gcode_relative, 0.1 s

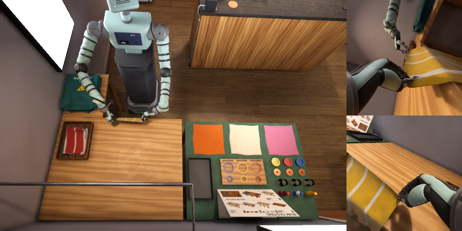R 610 -109 82, -4 42 -91, 100 9 0, 0, tips 13 38 102, 16 46 105, 4 43 103. L 609 121 80, 48 -33 -81, -8 91 -42, 0, tips 13 -37 103, 17 -46 105, 4 -44 104. Base. Camera 1122 290 1495, -37 4 -93, -1 100 4

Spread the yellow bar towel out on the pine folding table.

T2 G91 G1 X-0.9 Y-0.6 Z0.0 A1.0 B-0.5 C-1.5 S0.4
